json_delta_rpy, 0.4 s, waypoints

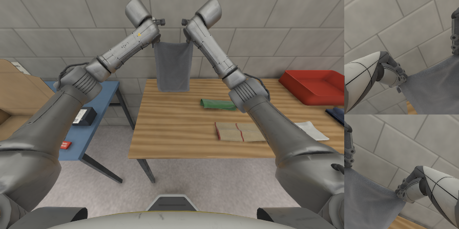R 892 -97 396, 42 14 -90, 91 -4 42, 0, tips 18 47 133, 26 53 135, 4 55 137, -11 51 131. L 893 87 397, 42 -14 -90, -91 -3 -42, 0, tips 18 -49 134, 25 -56 136, 6 -59 135, -11 -51 131. Base. Head 0 49. Camera 137 0 612, 66 0 -75, 0 -100 0

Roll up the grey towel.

{"right": {"position": {"x": 0.3, "y": -0.1, "z": 0.9}, "rotation": {"roll": 0.0, "pitch": 0.1, "yaw": 0.0}, "thumb": {"thumb_x": 3.7, "thumb_y": 30.4, "thumb_z": -15.9}, "index": {"index_x": -7.1, "index_y": -20.5, "index_z": -10.5}, "middle": {"middle_x": 1.8, "middle_y": -14.2, "middle_z": -7.8}, "ring": {"ring_x": 0.0, "ring_y": 0.5, "ring_z": 0.0}}, "left": {"position": {"x": -0.6, "y": -0.1, "z": 0.7}, "thumb": {"thumb_x": 3.9, "thumb_y": -31.4, "thumb_z": -17.8}, "index": {"index_x": -4.2, "index_y": 19.5, "index_z": -9.9}, "middle": {"middle_x": -0.3, "middle_y": 10.4, "middle_z": -5.0}, "ring": {"ring_x": 0.0, "ring_y": -0.8, "ring_z": 0.0}}, "base": {"forward": -0.2, "left": 0.0, "turn_left": 0.0}}
